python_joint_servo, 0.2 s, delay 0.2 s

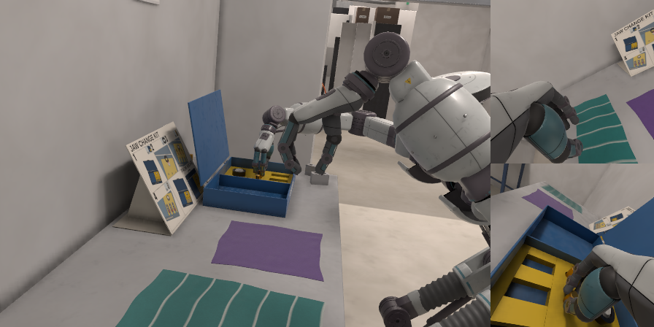R joints 122 79 -84 100 119 -63 -50, 687 -421 57, 5 5 -100, 43 90 6, 8, tips 22 42 153, 34 68 154, 9 71 155. L joints 123 76 -43 103 83 -99 23, 648 512 358, 0 0 -100, -100 0 0, 29, tips 22 -33 154, 34 -82 155, 9 -82 155. Torso joints 291. Base. Camera 795 1386 598, -2 -96 -27, -100 0 8
right.servo_j([2.132, 1.377, -1.473, 1.753, 2.076, -1.100, -0.876])
right.gripper.move(0.008)
right.move_thumb(0.022, 0.042, 0.153)
right.move_index(0.034, 0.068, 0.154)
right.move_middle(0.009, 0.071, 0.155)
left.servo_j([2.140, 1.320, -0.757, 1.795, 1.442, -1.732, 0.398])
left.gripper.move(0.029)
left.move_thumb(0.022, -0.033, 0.154)
left.move_index(0.034, -0.082, 0.155)
left.move_middle(0.009, -0.082, 0.155)
torso.move(0.291)
base.move(0.000, 0.000, 0.000)

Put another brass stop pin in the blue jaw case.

right.servo_j([2.171, 1.380, -1.479, 1.753, 2.079, -1.124, -0.853])
right.gripper.move(0.010)
right.move_thumb(0.022, 0.040, 0.153)
right.move_index(0.034, 0.070, 0.155)
right.move_middle(0.009, 0.073, 0.156)
left.servo_j([2.162, 1.163, -0.771, 1.814, 1.377, -1.765, 0.508])
left.gripper.move(0.028)
torso.move(0.293)
